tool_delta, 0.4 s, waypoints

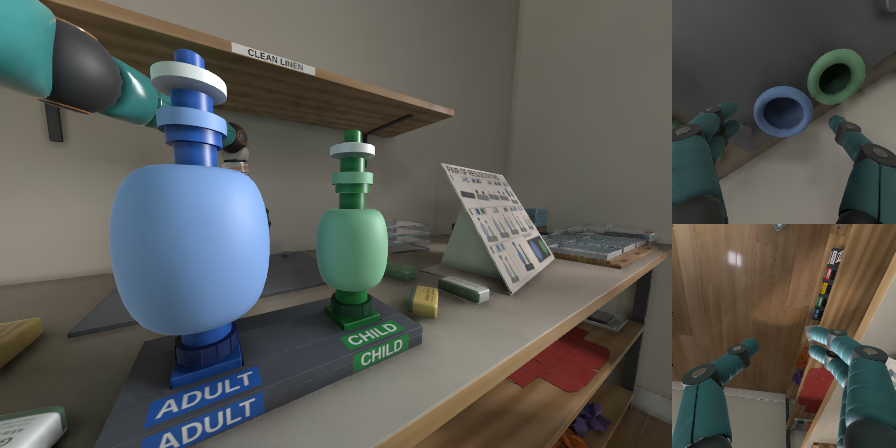R 414 56 148, 0 100 0, -67 0 75, 56, tips 0 -37 146, 12 36 147, -12 36 147. L -249 82 604, 4 99 13, -96 0 28, 102, tips 0 60 146, 12 -59 147, -12 -59 147. Base. Camera 183, 0 11 99, 100 0 0

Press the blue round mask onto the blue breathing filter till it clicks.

R500500500500500500501t500500500i500500500m500500500 L494501500499499501501t500500500i500500500m500500500 B500500500
